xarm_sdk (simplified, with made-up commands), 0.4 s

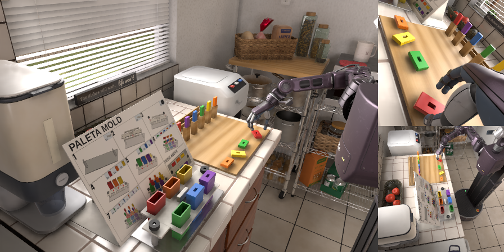R 340 -398 55, -4 13 -99, 94 35 0, 44, tips 13 11 104, 20 67 105, 5 67 105, -8 34 56, -17 33 50. Base. Camera 353 724 643, 22 -85 -48, -96 -27 3
arm.set_servo_cartesian([339.7, -398.5, 54.7, 179.7, -8.0, 110.5])
arm.set_gripper_position(462)
arm.move_thumb(12.9, 10.9, 104.4)
arm.move_index(19.8, 67.2, 105.3)
arm.move_middle(5.5, 67.4, 105.1)
arm.move_ring(-8.0, 34.2, 55.9)
arm.move_little(-17.4, 32.8, 49.9)
base.move(0.0, 0.0, 0.0)

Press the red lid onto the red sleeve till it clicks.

arm.set_servo_cartesian([343.3, -399.1, 42.7, 180.2, -7.9, 110.9])
arm.set_gripper_position(466)
arm.move_thumb(13.1, 10.7, 104.4)
arm.move_index(20.3, 67.5, 105.3)
arm.move_middle(5.5, 67.7, 105.4)
arm.move_ring(-8.1, 34.2, 56.0)
arm.move_little(-17.4, 32.8, 50.3)
base.move(0.1, 0.1, 0.0)
